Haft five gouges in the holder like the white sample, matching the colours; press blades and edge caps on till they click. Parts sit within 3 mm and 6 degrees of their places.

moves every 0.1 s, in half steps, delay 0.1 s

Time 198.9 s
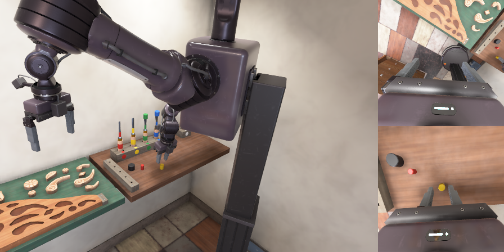C525 R482680517485598516572500569038e538580562 L413594405500600500536500593110e455506346

R504524502
R506534500
R504536500
R502532500
R502526500
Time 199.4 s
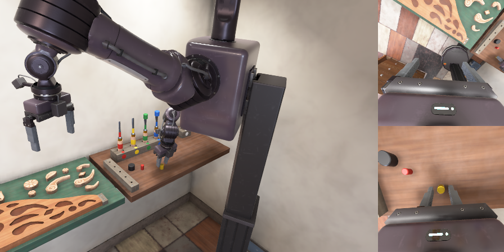C525 R482686517485598516572500569038e538582560 L413594405500600500536500593110e455506346

R504514500
hold
hold
R500498500500498500471
hold
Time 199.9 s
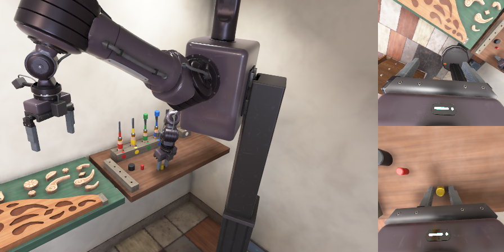C525 R483690517485598516572500570038e538583560 L413594405500600500536500593110e455506346

hold
R502500500
hold
hold
R502498500
R502486500
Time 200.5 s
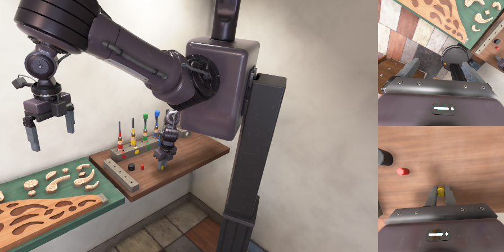C525 R482690518485598516571500570019e538583560 L413594405500600500536500593110e455506346

R500468502500502502500e497488508
R489448509498502504500e501476516
R478434518498500504500
R465426529496500506500
R455424536493500507500
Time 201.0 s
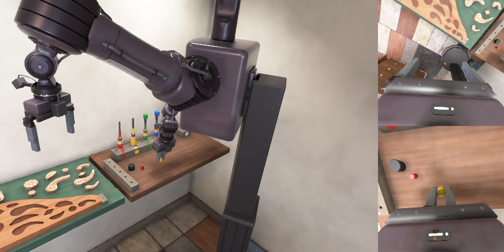C525 R479677520482597514572503570019e539578563 L413594405500600500536500593110e455507346

R451424538491500507500
R449426540491500507500
R449428540491500507500
R448428542491500509500
R446428542491500509500
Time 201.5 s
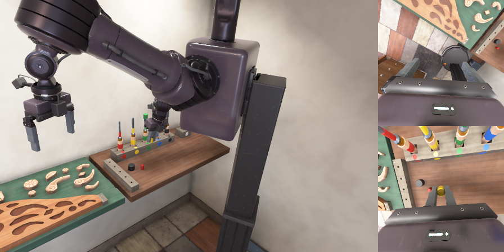C525 R464657531475597506571514569019e541569567 L413594405500600500536500593110e455507346

R446430544491500509500e491470507
R446432544491500509500
R444432546493500509500
R442442545493500509500
R442454545493500507500
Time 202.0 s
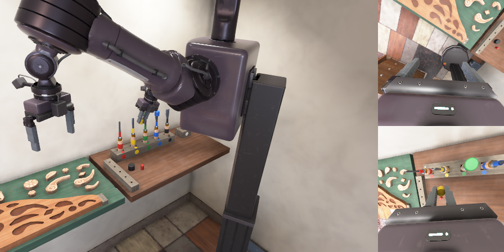C525 R449638544466594499569525568019e541561570 L413594405500600500536500593110e455507346

R455474536494500505500
R470490524496500506500
R485500511
hold
hold
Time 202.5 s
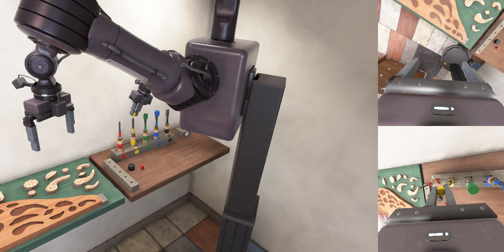C525 R439634551463593495568531566019e538561570 L413594405500600500536500593110e455507346

R504498498
hold
hold
hold
R502508500
R500514498
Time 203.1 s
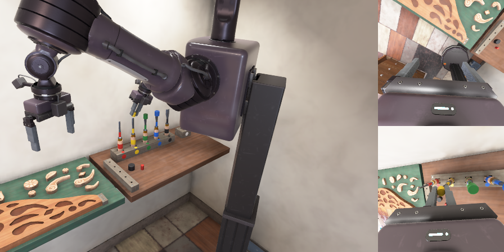C525 R439634551462593495568531566019e538561570 L413594405500600500536500593110e455507346

R498510496
R496504496
R498506496
R502510496502500498500
R504510496509500491500
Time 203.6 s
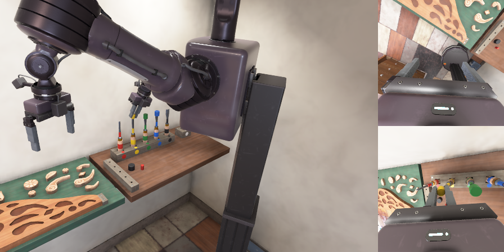C525 R438637550463593495568531566019e537562569 L413594405500600500536500593110e455507346

R504506498515500483500
R502504498518500481500
R500504496520500480500
R502504498520500480500e433500482
R502504498518500481500
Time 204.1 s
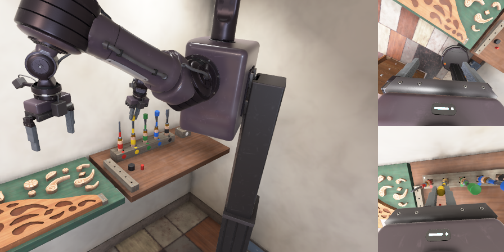C525 R438639550478597509571510570019e525564567 L413594405500600500536500593110e455507346

R504512500511500489500e457492486
R504518498504500496500e480492494
R504520500e494500498
R504526498
R504526500
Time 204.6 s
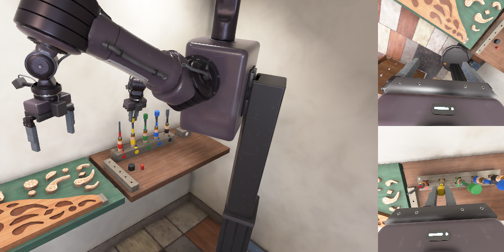C525 R438642550484597517572500570019e517562565 L413594404500600500536500593110e455507346

hold
hold
hold
R506514499
R506502499498500498519
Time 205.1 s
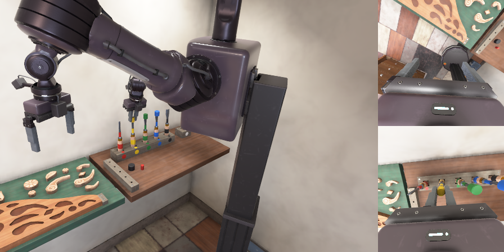C525 R438642550484597517572500570019e517562564 L413594404500600500536500593110e455506347

R506500500
hold
hold
R504496496
hold
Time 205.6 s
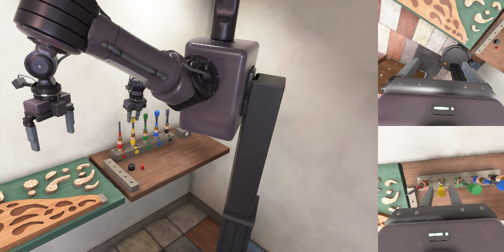C525 R439642550485597516572499570038e517562565 L413594405500600500536500593110e456507346

R502496498
R502486498e494486501
R506472495e496474506
R517468487e501470508
R526478478500500500496e503472508
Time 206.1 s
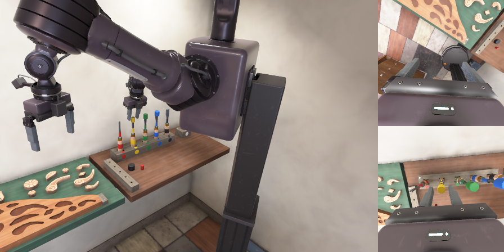C525 R439638549485597516572500570038e517559565 L413594405500600500536500593110e455507346

R531508462e500484504
R532542451e492500497
R531564444
R529574440
R529578438
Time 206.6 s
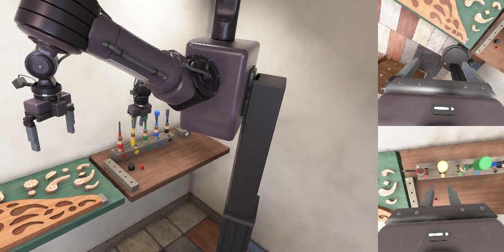C525 R447646537485597516572499570034e517557566 L413594405500600500536500593110e455506346

R531578440
R529576440
R527578440
R527578440
R525572446
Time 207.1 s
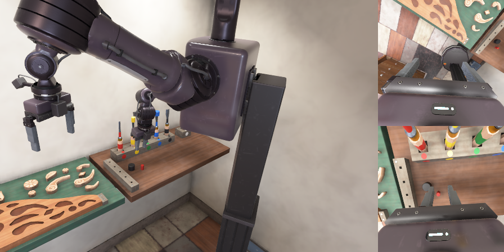C525 R455669520485598516572499570034e513570560 L413594405500600500536500593110e455507346

R518554457e498542476
R512536473e507536483
R509516489e507520493
R504504496
hold
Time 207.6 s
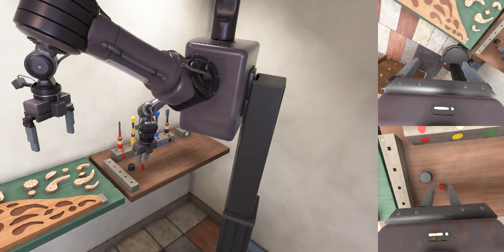C525 R458679512485597516572499570034e513580554 L413594405500600500536500593110e455507346

hold
hold
hold
hold
hold
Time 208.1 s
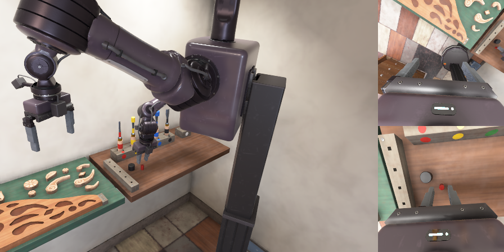C525 R458680512485598516572499570034e513580554 L413594405500600500536500593110e455507346

hold
hold
hold
hold
hold
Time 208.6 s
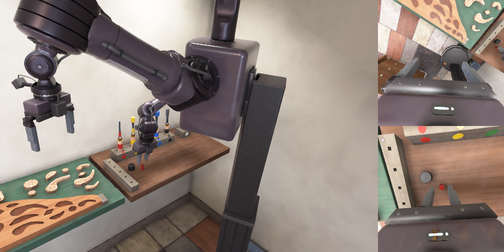C525 R458680512485598516572500570034e513580554 L413594405500600500536500593110e455507346

R504510502
R504524502500500502500
R504534500
R504536500
R502532500
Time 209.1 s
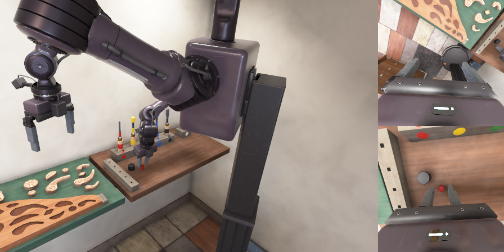C525 R458685512484597516572500570034e513581554 L413594405500600500536500593110e455507346

R502526500
R502514500
hold
hold
R502498500500500500472
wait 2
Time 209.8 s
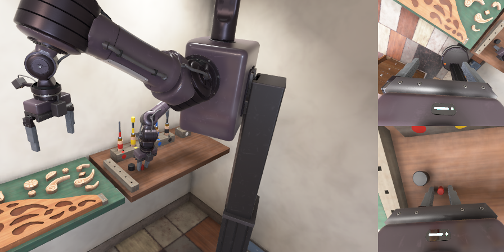C525 R458690512484597516572500570034e513584552 L413594405500600500536500593110e455507346

hold
hold
hold
hold
hold
R502496500
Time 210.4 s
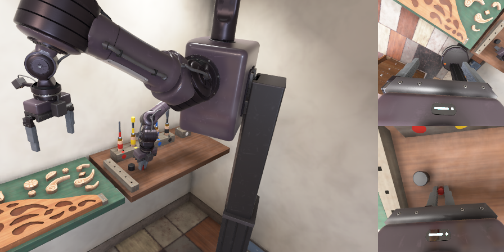C525 R458690512484597516572500570015e513584552 L413594405500600500536500593110e455507346

R502484500
R502468502
R495446508498500502500e502476518
R485428517496500504500e506464527
R474416524491500507500e511458531
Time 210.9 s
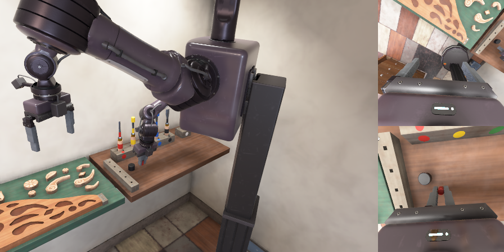C525 R457681513483597515572502570015e514581554 L413594405500600500536500593110e455507346

R465414531491500509500
R459414535489500511500
R457416535489500511500
R455416534489500511500
R453418536489500511500
